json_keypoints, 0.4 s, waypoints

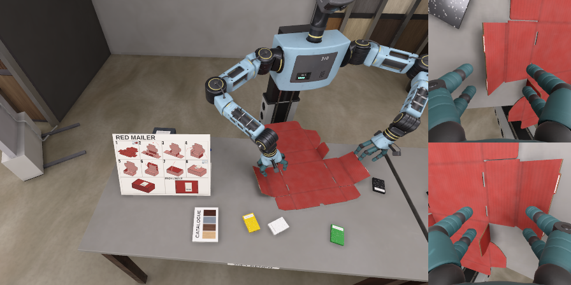R 456 -253 112, 0 31 -95, 0 -95 -31, 71, tips 19 -44 131, 19 43 131, -19 44 131, -19 -44 131. L 458 201 111, -1 -31 -95, 1 -95 31, 72, tips 19 44 131, 19 -44 131, -19 -44 131, -19 43 131. Base. Camera 1011 -606 986, -65 10 -75, 16 99 -1
{"right": {"points": [456.2, -289.5, 226.5, 455.7, -209.3, 126.2, 455.6, -296.3, 98.3], "thumb": [18.6, -44.2, 130.8], "index": [18.6, 43.4, 131.0], "middle": [-18.6, 43.6, 131.2], "ring": [-18.6, -44.2, 131.1]}, "left": {"points": [458.6, 237.8, 225.1, 458.2, 156.8, 125.3, 457.6, 244.5, 96.7], "thumb": [18.5, 44.2, 130.9], "index": [18.6, -44.3, 130.9], "middle": [-18.6, -44.3, 131.3], "ring": [-18.6, 43.3, 130.7]}, "base": [0.0, 0.0, 0.000]}

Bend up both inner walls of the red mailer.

{"right": {"points": [458.1, -353.1, 161.1, 458.5, -250.1, 84.2, 458.4, -327.7, 35.2], "thumb": [18.6, -44.8, 130.8], "index": [18.6, 43.8, 130.9], "middle": [-18.6, 43.5, 131.1], "ring": [-18.6, -44.6, 131.4]}, "left": {"points": [461.5, 242.1, 160.7, 461.8, 138.8, 84.0, 461.8, 217.3, 34.4], "thumb": [18.6, 43.3, 130.8], "index": [18.6, -44.5, 130.8], "middle": [-18.6, -44.7, 131.2], "ring": [-18.6, 43.1, 130.7]}, "base": [0.0, 0.1, 0.001]}
